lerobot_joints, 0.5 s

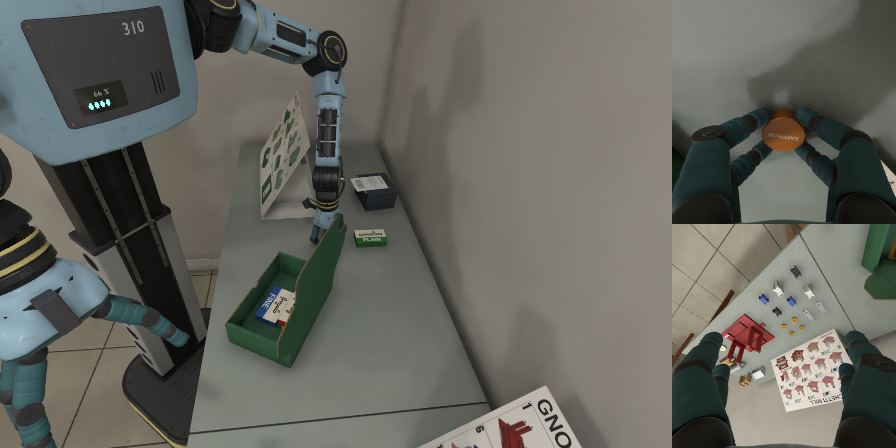R joints 106 78 -106 133 74 -75 -33, 438 -268 1171, 38 0 -93, 0 100 0, 112, tips 19 -66 131, 19 66 131, -19 66 131, -19 -66 131. L joints 57 65 -118 100 45 -34 -32, 325 337 817, 12 -1 -99, 10 100 0, 21, tips 19 18 130, 19 -19 130, -19 -19 130, -19 18 130. Torso joints 882. Base. Camera 684 -289 1524, -36 66 -66, 84 54 8
{"right_j1.pos": 105.9, "right_j2.pos": 78.0, "right_j3.pos": -105.5, "right_j4.pos": 132.9, "right_j5.pos": 73.9, "right_j6.pos": -75.1, "right_j7.pos": -33.1, "right_grip.pos": 100, "right_thumb_x.pos": 18.6, "right_thumb_y.pos": -66.2, "right_thumb_z.pos": 131.2, "right_index_x.pos": 18.6, "right_index_y.pos": 66.5, "right_index_z.pos": 131.0, "right_middle_x.pos": -18.6, "right_middle_y.pos": 66.4, "right_middle_z.pos": 131.2, "right_ring_x.pos": -18.6, "right_ring_y.pos": -66.4, "right_ring_z.pos": 131.5, "left_j1.pos": 57.2, "left_j2.pos": 65.0, "left_j3.pos": -118.3, "left_j4.pos": 99.6, "left_j5.pos": 44.8, "left_j6.pos": -34.5, "left_j7.pos": -31.9, "left_grip.pos": 19, "left_thumb_x.pos": 19.2, "left_thumb_y.pos": 18.2, "left_thumb_z.pos": 130.2, "left_index_x.pos": 18.6, "left_index_y.pos": -19.4, "left_index_z.pos": 130.5, "left_middle_x.pos": -18.6, "left_middle_y.pos": -19.0, "left_middle_z.pos": 130.4, "left_ring_x.pos": -18.6, "left_ring_y.pos": 18.3, "left_ring_z.pos": 130.4, "t1.pos": 882.1, "forward.pos": 0.0, "left.pos": 0.0, "turn_left.pos": 0.0}

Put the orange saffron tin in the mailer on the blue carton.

{"right_j1.pos": 105.9, "right_j2.pos": 78.1, "right_j3.pos": -105.5, "right_j4.pos": 132.9, "right_j5.pos": 73.9, "right_j6.pos": -75.1, "right_j7.pos": -33.2, "right_grip.pos": 100, "right_thumb_x.pos": 18.6, "right_thumb_y.pos": -66.5, "right_thumb_z.pos": 131.2, "right_index_x.pos": 18.6, "right_index_y.pos": 66.2, "right_index_z.pos": 131.1, "right_middle_x.pos": -18.6, "right_middle_y.pos": 66.1, "right_middle_z.pos": 131.3, "right_ring_x.pos": -18.6, "right_ring_y.pos": -66.4, "right_ring_z.pos": 131.5, "left_j1.pos": 63.1, "left_j2.pos": 73.9, "left_j3.pos": -116.3, "left_j4.pos": 113.5, "left_j5.pos": 47.0, "left_j6.pos": -43.7, "left_j7.pos": -33.8, "left_grip.pos": 6, "left_thumb_x.pos": 18.9, "left_thumb_y.pos": 13.9, "left_thumb_z.pos": 129.0, "left_index_x.pos": 18.6, "left_index_y.pos": -9.7, "left_index_z.pos": 127.3, "left_middle_x.pos": -18.6, "left_middle_y.pos": -8.9, "left_middle_z.pos": 126.8, "left_ring_x.pos": -18.6, "left_ring_y.pos": 8.2, "left_ring_z.pos": 126.9, "t1.pos": 882.1, "forward.pos": 0.0, "left.pos": 0.0, "turn_left.pos": 0.0}
